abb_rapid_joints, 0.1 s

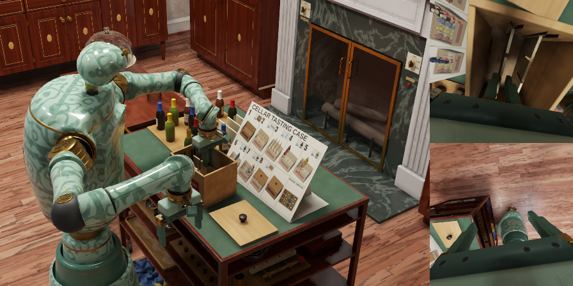R joints 125 75 -104 113 -120 120 -137, 420 -382 1040, 0 0 -100, -72 -70 0, 110. L joints 83 50 -82 118 113 -110 58, 431 207 892, 0 0 -100, -71 -71 -1, 16. Torso joints 287. Base. Camera 635 -1608 2072, -8 85 -51, 100 10 0
T_ROB_R: MoveAbsJ [125.4,75.3,-104.3,113.5,-120.5,120.3,-137.1], vmax, fine, tool0;
T_ROB_R: g_MoveTo 110.0;
T_ROB_L: MoveAbsJ [82.7,49.8,-82.4,118.3,113.3,-110.3,58.2], vmax, fine, tool0;
T_ROB_L: g_MoveTo 16.3;
Set_torso [287.0];
Set_base [0.0,0.0,0.0];

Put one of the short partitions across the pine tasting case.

T_ROB_L: MoveAbsJ [90.2,51.0,-82.3,119.5,122.8,-114.5,60.7], vmax, fine, tool0;
